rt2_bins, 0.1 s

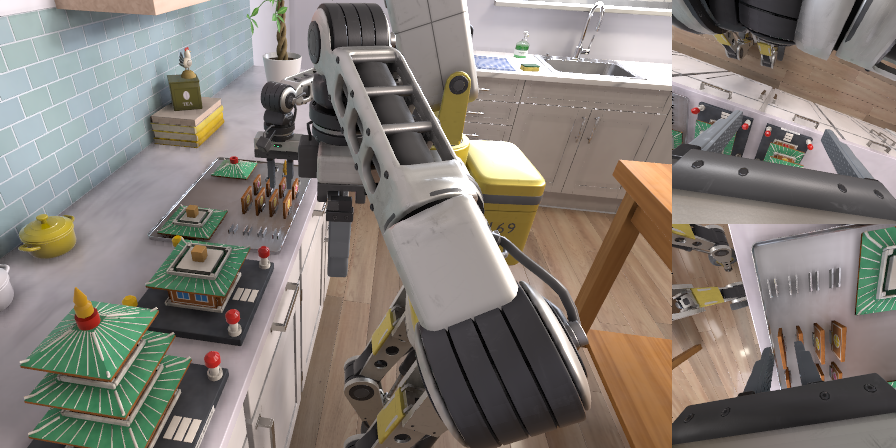R 337 -256 1020, 0 0 -100, 100 -5 0, 30. L 199 259 1233, 0 0 -100, 0 100 0, 110. Base. Camera 206 669 1516, -1 -84 -55, -100 -2 4

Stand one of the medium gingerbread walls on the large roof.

0 127 124 122 129 129 126 186 128 128 128 128 128 128 0 128 128 128
